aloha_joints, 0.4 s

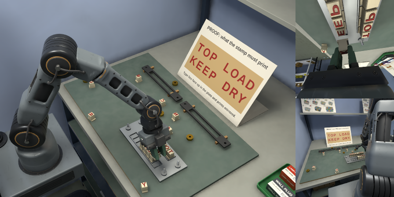R joints 27 22 117 -30 35 -93, 418 -240 99, 1 -33 -94, 100 1 1, 19. Torso joints 504. Base. Camera -12 -851 1070, 39 62 -69, 84 -54 0
[0.463, 0.377, 2.047, -0.528, 0.618, -1.619, 0.20, 0.504, 0.000, 0.000, 0.000]

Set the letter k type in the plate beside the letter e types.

[0.465, 0.382, 2.045, -0.531, 0.617, -1.618, 0.00, 0.504, 0.000, 0.000, 0.000]
